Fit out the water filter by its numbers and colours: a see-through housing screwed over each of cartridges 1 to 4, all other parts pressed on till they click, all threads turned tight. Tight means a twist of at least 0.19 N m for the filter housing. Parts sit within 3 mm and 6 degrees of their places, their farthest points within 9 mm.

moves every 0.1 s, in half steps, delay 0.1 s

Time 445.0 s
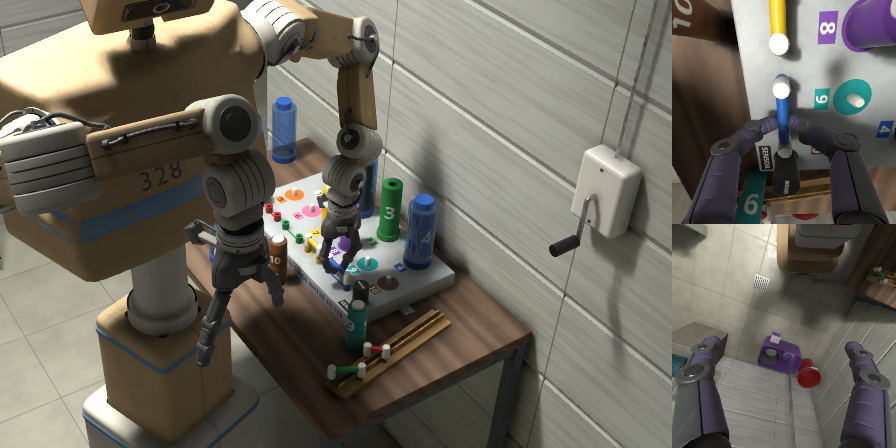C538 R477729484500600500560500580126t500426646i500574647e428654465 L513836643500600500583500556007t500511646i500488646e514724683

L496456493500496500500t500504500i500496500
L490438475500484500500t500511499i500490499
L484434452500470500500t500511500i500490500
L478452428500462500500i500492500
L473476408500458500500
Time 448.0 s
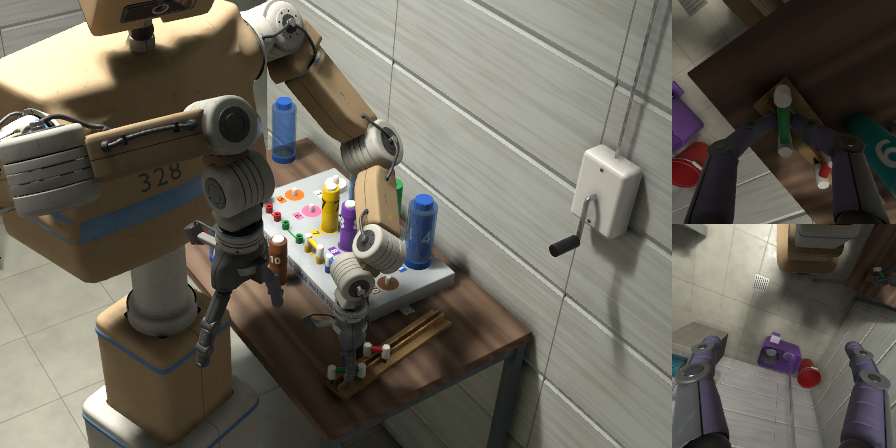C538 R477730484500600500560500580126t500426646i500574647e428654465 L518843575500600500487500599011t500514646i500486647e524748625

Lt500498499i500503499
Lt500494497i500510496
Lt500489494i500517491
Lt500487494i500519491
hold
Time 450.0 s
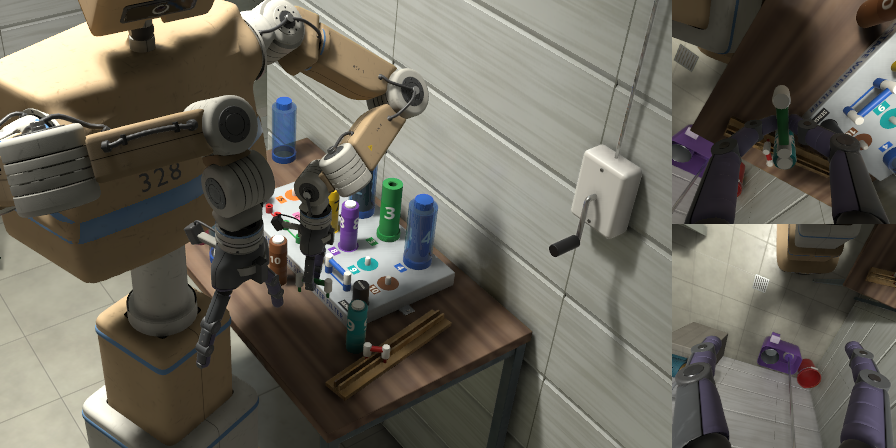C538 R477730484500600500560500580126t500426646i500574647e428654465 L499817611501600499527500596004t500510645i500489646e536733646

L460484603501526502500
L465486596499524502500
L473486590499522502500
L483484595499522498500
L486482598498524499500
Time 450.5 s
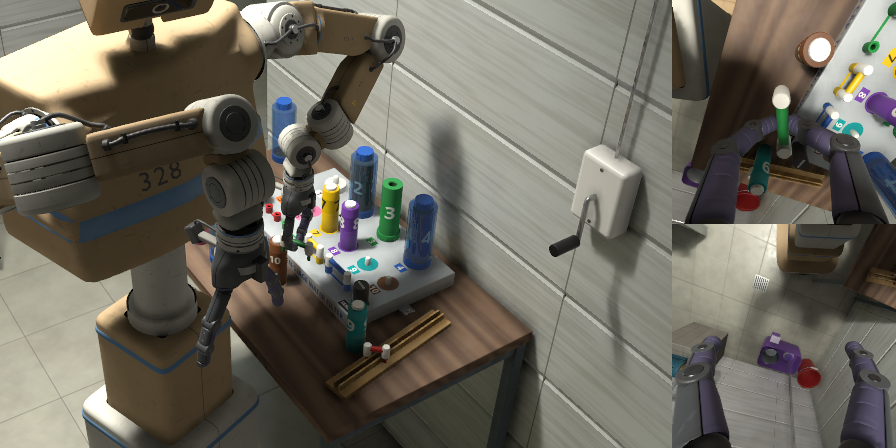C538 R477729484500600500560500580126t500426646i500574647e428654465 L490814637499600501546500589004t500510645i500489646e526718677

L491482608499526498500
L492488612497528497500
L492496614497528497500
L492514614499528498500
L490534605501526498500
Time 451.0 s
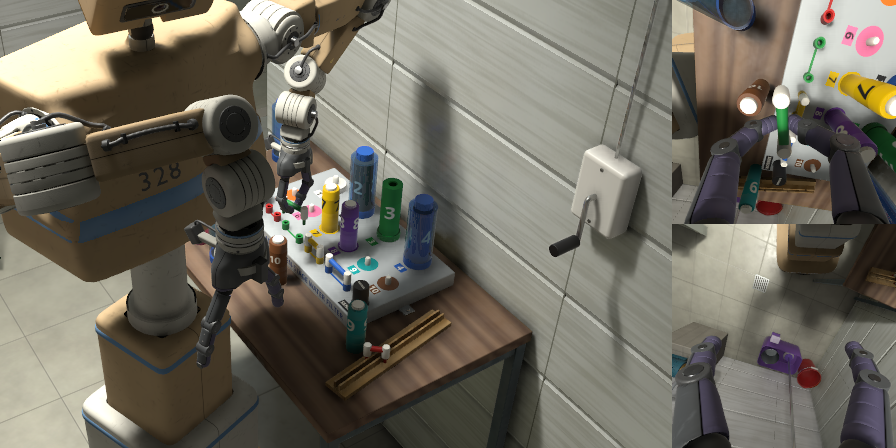C538 R477730484500600500560500580126t500426646i500574647e428654465 L488812665500600500565500576004t500510645i500489646e519699688

L490554582500526500500
L492568554500526500500
L495564526500524500500
L497546510502520501500
L498526501502512499500
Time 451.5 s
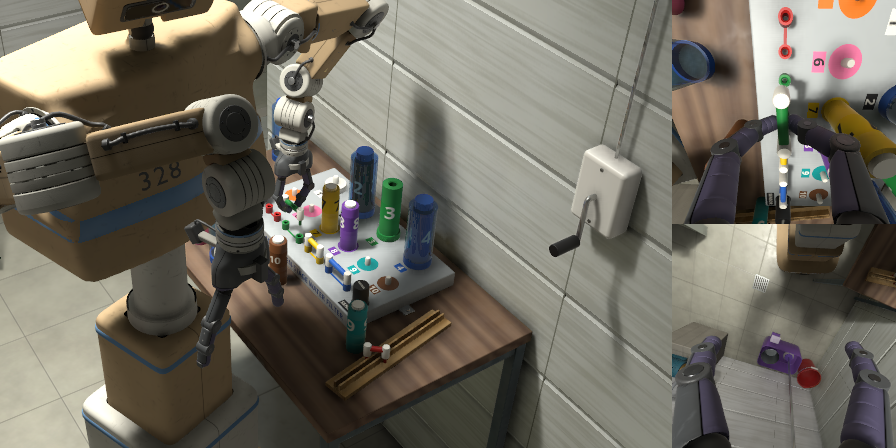C538 R477729484500600500560500580126t500426646i500574647e428654465 L487827681500600499580501559004t500510645i500489646e517708688

hold
hold
L498496499500500500500
hold
L498498499
L498506501
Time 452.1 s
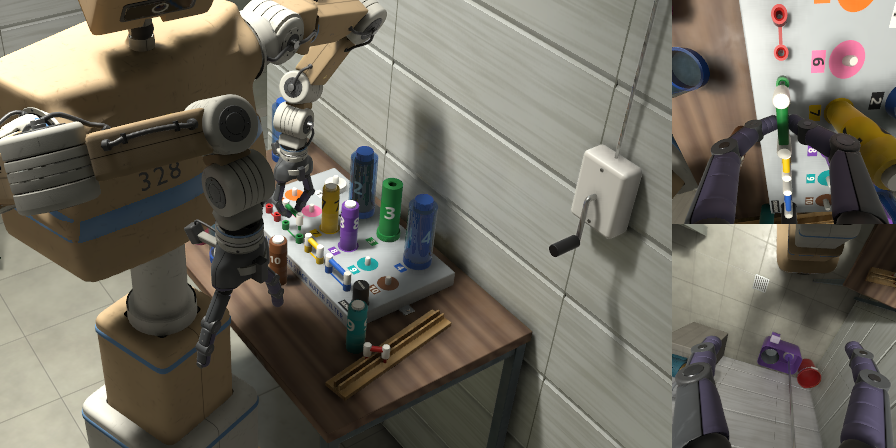C538 R477729484500600500560500580126t500426646i500574647e428654465 L487829681500600500583500556004t500510645i500489646e516711687

L497516503
L497524503500502500500
L495526503
L498522501
L496516499
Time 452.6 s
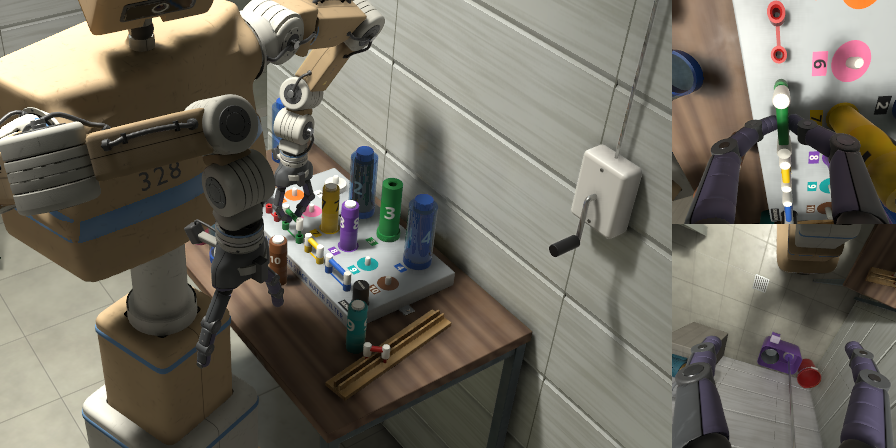C538 R477729484500600500560500580126t500426646i500574647e428654465 L487834682500600500583500556004t500510645i500489646e515715687

L498508499t500492496i500513494
hold
Lt500500502i500499503
hold
Lt500504502i500495502
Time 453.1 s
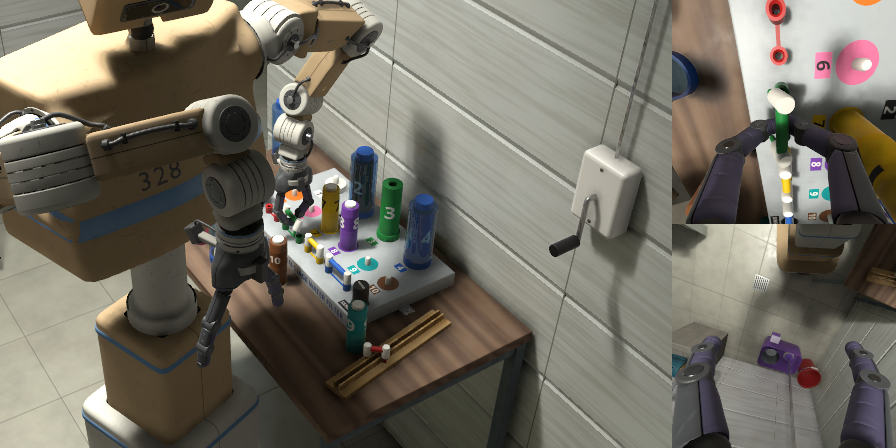C538 R477729484500600500560500580126t500426646i500574647e428654465 L487836682500600500583500556000t500506644i500494645e515717686

L498496499t500511500i500490500
Lt500510500
L498492499
L497488497
L497482497
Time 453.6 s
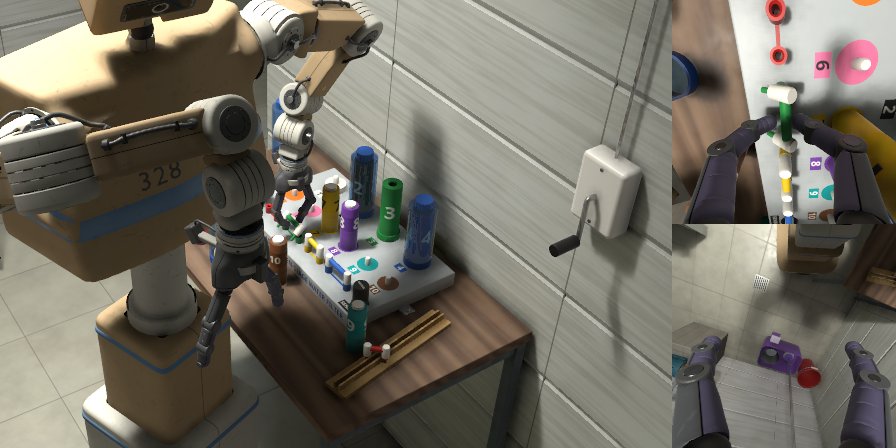C538 R477730484500600500560500580126t500426646i500574647e428654465 L487836682500600500583500556016t500517646i500484646e515717686

L499476498
L499480498
L498488499
hold
hold
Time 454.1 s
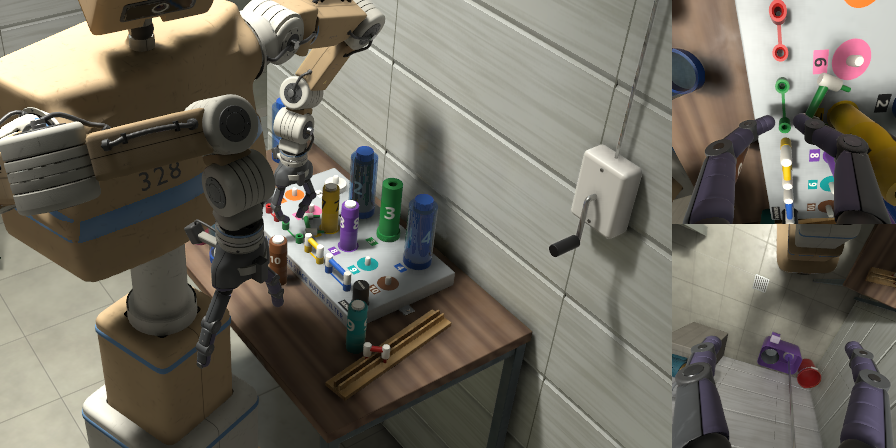C538 R477730484500600500560500580126t500426646i500574647e428654465 L487832681500600500583500556018t500518646i500483646e516714687

hold
Lt500495500i500505500
hold
Lt500495500i500505500
Lt500495500i500505500
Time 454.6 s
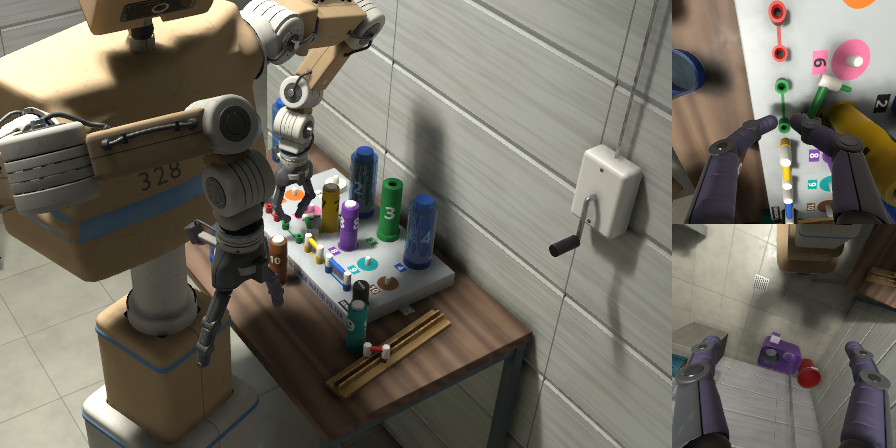C538 R477730484500600500560500580126t500426646i500574647e428654465 L487832681500600500583500556010t500513646i500487647e516714687

Lt500495500i500505500
Lt500495500i500505500
Lt500495500i500505500
Lt500499499i500502499
L498502499t500489495i500517492
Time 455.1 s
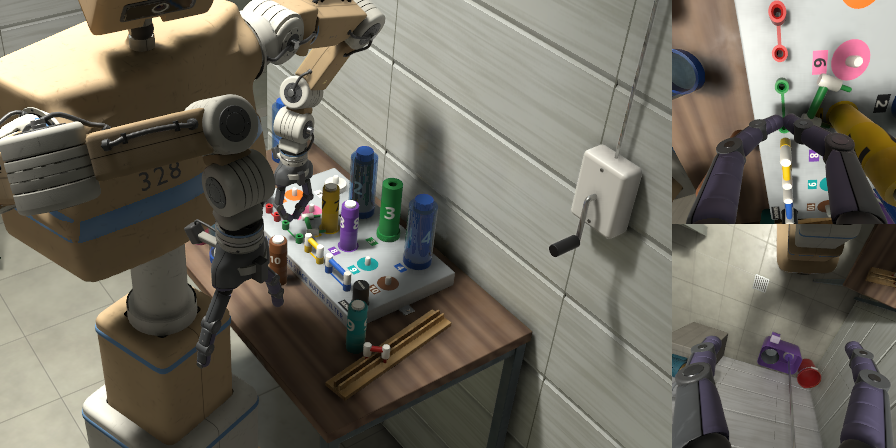C538 R477730484500600500560500580126t500426646i500574647e428654465 L487832681500600500583500556000t500507646i500492647e516714687

L498514499t500483491i500525486
L496522499t500479489i500529482
L496522499t500487493i500520489
L498516499t500494497i500510495
L498508499t500500499i500502499
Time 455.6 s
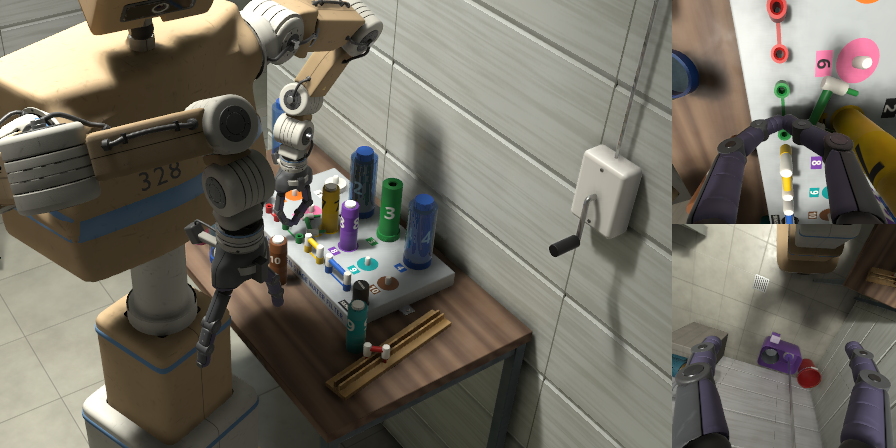C538 R477729484500600500560500580126t500426646i500574647e428654465 L487837681500600500583500556000t500505645i500494646e515717686

L498494499
L496476499t500499499
L496472499
L498482499
hold
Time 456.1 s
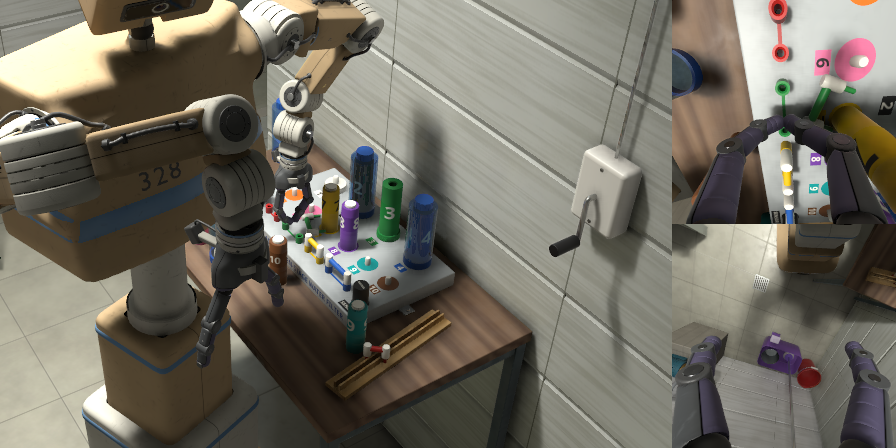C538 R477729484500600500560500580126t500426646i500574647e428654465 L487834681500600500583500556000t500507645i500493646e515715687

hold
hold
L496500501t500500499i500501499
L496504501t500505500i500496500
L498506499t500511501i500490501
L498506499t500511501i500489501
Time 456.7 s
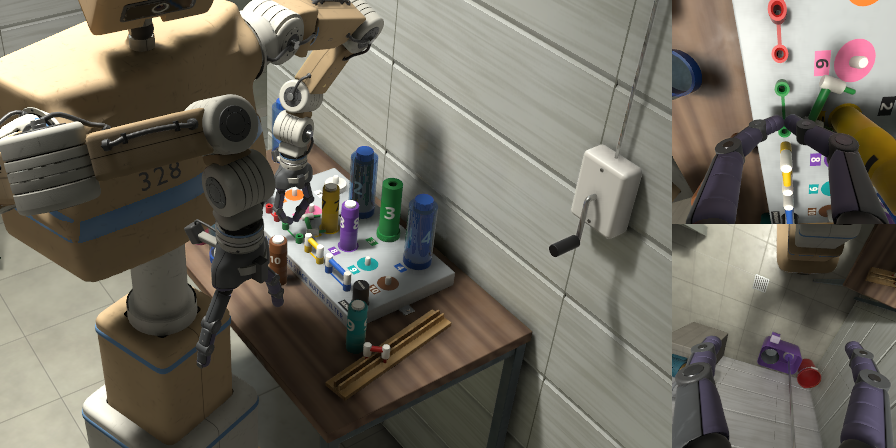C538 R477730484500600500560500580126t500426646i500574647e428654465 L487835681500600500583500556001t500510645i500492646e515716687

L498506499
L496506499t500502500
L496504499i500499500
hold
hold
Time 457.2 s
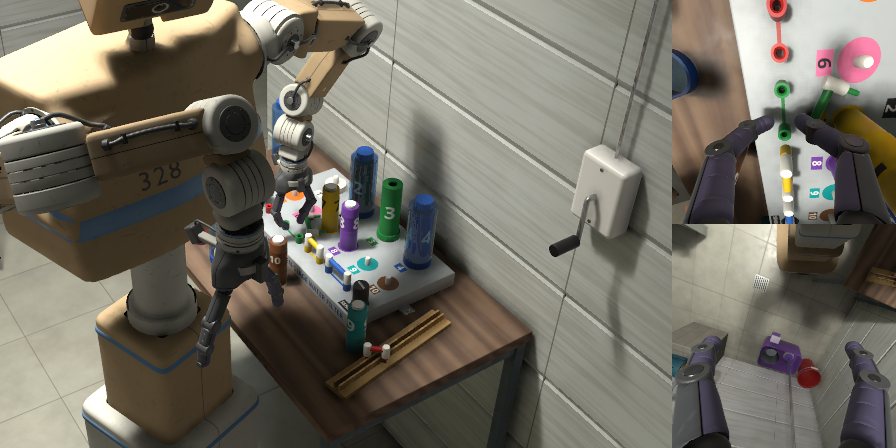C538 R477729484500600500560500580126t500426646i500574647e428654465 L487837681500600500583500556020t500519646i500482647e515717686

hold
Lt500495500i500506500
hold
Lt500495500i500506500
Lt500495500i500506500
Lt500495500i500506500
Lt500495500i500506500
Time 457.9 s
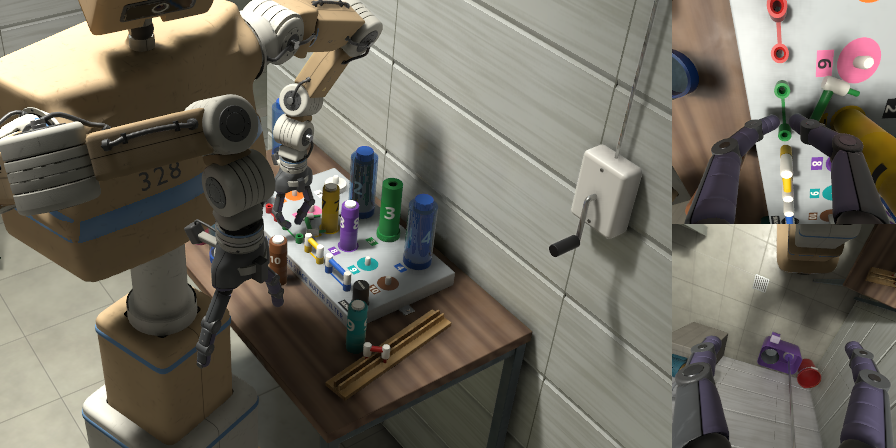C538 R477729484500600500560500580126t500426646i500574647e428654465 L487837681500600500583500556007t500512646i500489647e515717686

Lt500495500i500505500
Lt500499500i500503499
L498496499t500494498i500510496
L498492499t500489495i500517492
L498492499i500516492
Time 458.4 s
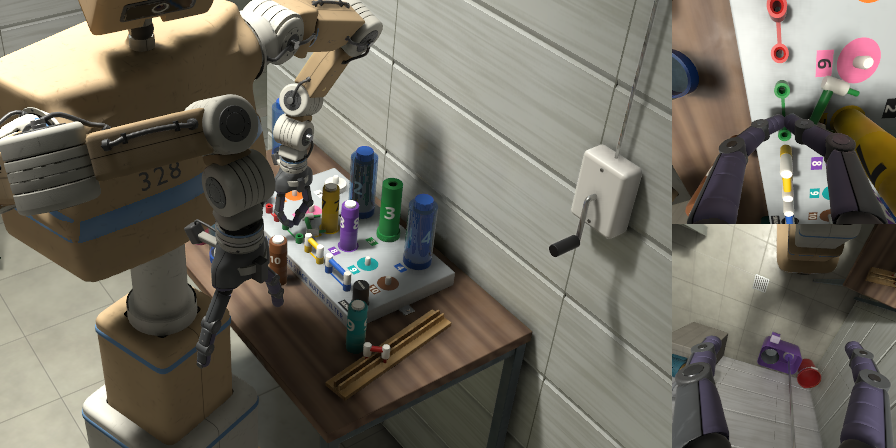C538 R477730484500600500560500580126t500426646i500574647e428654465 L487836681500600500583500556000t500507646i500495647e515717686

Lt500496499i500506498
Lt500497499i500505498
Lt500497498
Lt500497498
L498496499
L498494499
L498494499
Li500505497
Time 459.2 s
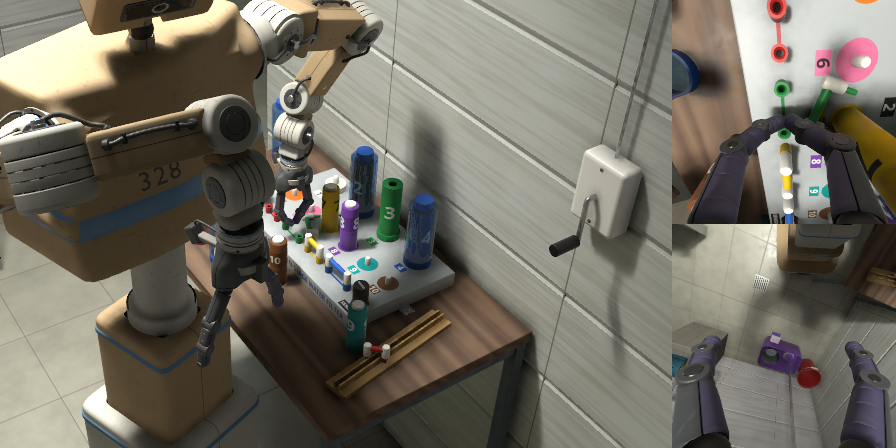C538 R477729484500600500560500580126t500426646i500574647e428654465 L487835681500600500583500556000t500508646i500495647e515716686

Lt500497498
Li500504498
hold
L496490501
L496474501
L497464503
L499474504t500498499
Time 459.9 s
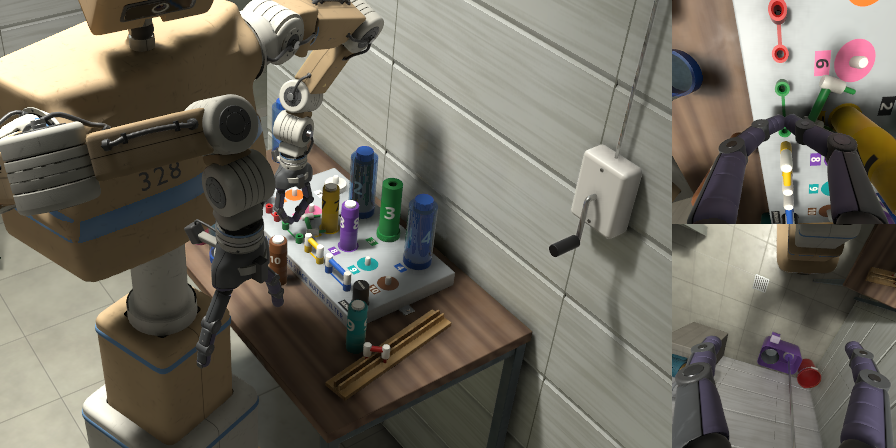C538 R477730484500600500560500580126t500426646i500574647e428654465 L487833681500600500583500556000t500508646i500495646e515715687

L498490501i500504498
hold
hold
L496478499t500499499i500502499
L494458498500498500500t500513502i500487502
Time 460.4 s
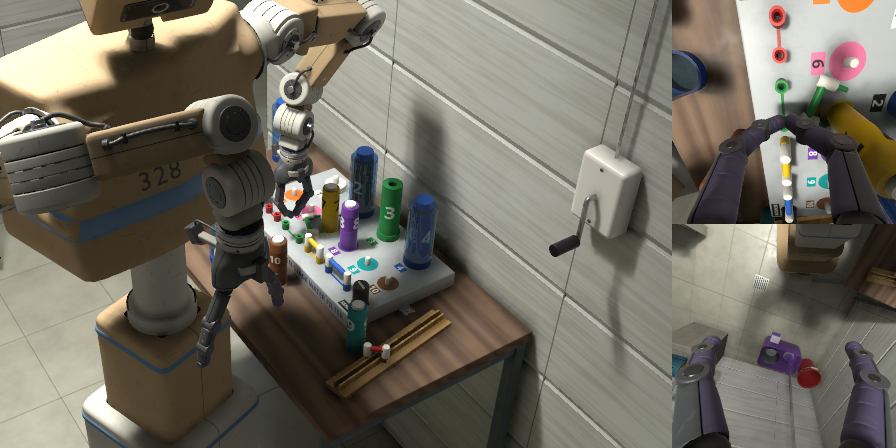C538 R477730484500600500560500580126t500426646i500574647e428654465 L487830682500600500583500556000t500508646i500495646e516712687

L486434496500486500500t500534502i500465503
L474420491498476499500t500542500i500455500
L454416485498470499500
L437424479500468500500t500514498
L422440475501466498500
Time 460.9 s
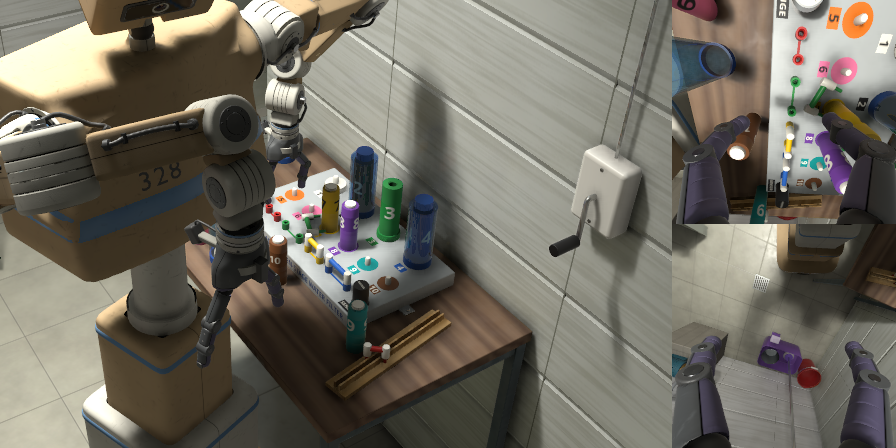C538 R477730484500600500560500580126t500426646i500574647e428654465 L481813680500600500573500569081t500551646i500452648e517702689

L412456472499468498500
L403470469499468498500i500499500
L401480469500468500500t500499500i500501500e414568520
L406492470500468500500e405554520
L421504477501468498500e410538517
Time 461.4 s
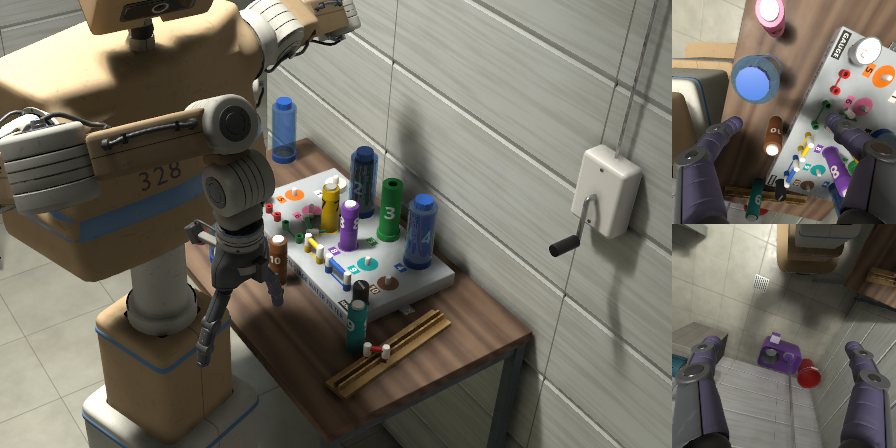C538 R477729484500600500560500580126t500426646i500574647e428654465 L458804672499600500550500587086t500552646i500448647e505714692

L446516483501472498500e436528507
L471520492500478500500e466514501
L490512497500488500500
L496504499
hold
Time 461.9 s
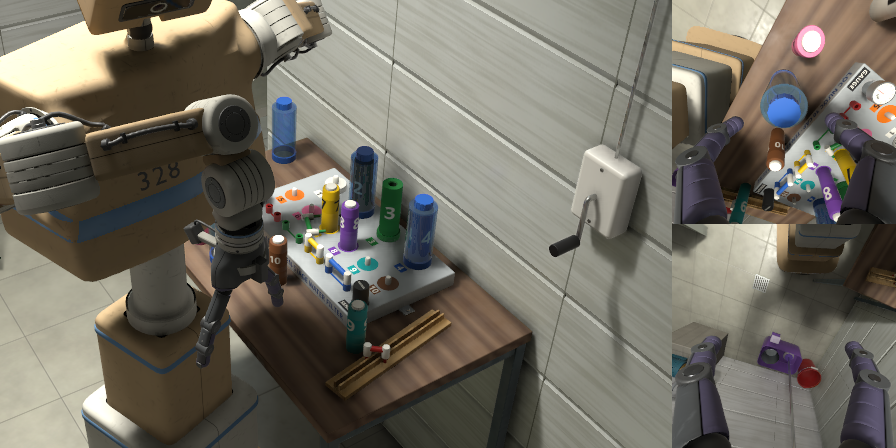C538 R477730484500600500560500580126t500426646i500574647e428654465 L449807670500600500533500594086t500551646i500449647e491720695

hold
L496524499t500495500i500506500e498504499
L496548499t500489500i500512500e495512496
L498556501t500489500i500512500
L498548501i500511500
